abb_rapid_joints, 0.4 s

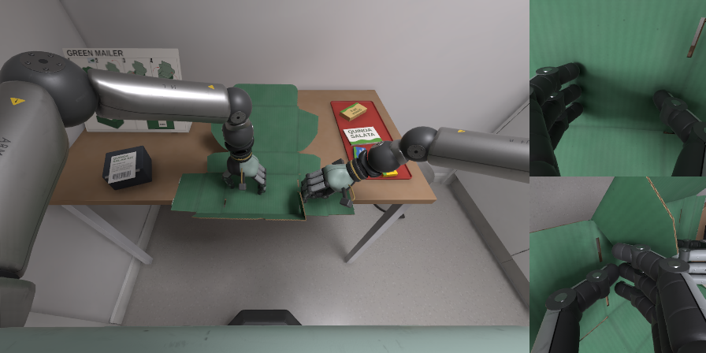R joints 90 58 -113 108 -33 21 55, 492 -129 850, 2 70 -71, 2 71 70, 0, tips 0 -7 145, 23 4 146, 0 7 148, -23 2 146. L joints 98 15 -115 89 -66 7 72, 546 60 820, 3 -2 -100, 3 100 -1, 74, tips 0 47 145, 23 -46 146, 0 -45 147, -23 -45 147. Torso joints 686. Base. Head 0 52. Camera 126 -1 1406, 61 0 -79, 0 -100 0
T_ROB_R: MoveAbsJ [89.9,58.0,-112.9,108.1,-32.8,21.0,54.6], vmax, fine, tool0;
T_ROB_R: g_MoveTo 0.0;
T_ROB_R: Set_thumb [0.0,-6.9,144.7];
T_ROB_R: Set_index [23.0,4.0,145.8];
T_ROB_R: Set_middle [0.0,7.4,147.7];
T_ROB_R: Set_ring [-23.0,2.2,145.7];
T_ROB_L: MoveAbsJ [97.7,15.0,-114.9,88.8,-65.9,6.6,72.4], vmax, fine, tool0;
T_ROB_L: g_MoveTo 74.5;
T_ROB_L: Set_thumb [0.0,46.7,144.7];
T_ROB_L: Set_index [23.0,-45.8,146.3];
T_ROB_L: Set_middle [0.0,-45.5,146.6];
T_ROB_L: Set_ring [-23.0,-44.9,146.6];
Set_torso [685.8];
Set_base [0.0,0.0,0.0];
Set_head [-0.1,52.1];

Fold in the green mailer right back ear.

T_ROB_R: MoveAbsJ [93.1,63.0,-114.5,107.5,-34.7,16.1,58.5], vmax, fine, tool0;
T_ROB_R: g_MoveTo 0.2;
T_ROB_R: Set_thumb [0.0,-4.9,143.7];
T_ROB_R: Set_index [23.0,3.7,145.7];
T_ROB_R: Set_middle [0.0,4.3,146.5];
T_ROB_R: Set_ring [-23.0,2.1,145.9];
T_ROB_L: MoveAbsJ [96.4,13.9,-116.0,88.3,-65.2,4.6,73.0], vmax, fine, tool0;
T_ROB_L: g_MoveTo 75.5;
T_ROB_L: Set_thumb [0.0,48.7,145.7];
T_ROB_L: Set_index [23.0,-59.0,146.7];
T_ROB_L: Set_middle [0.0,-45.0,146.7];
T_ROB_L: Set_ring [-23.0,-45.6,146.2];
Set_base [0.0,0.1,0.0];
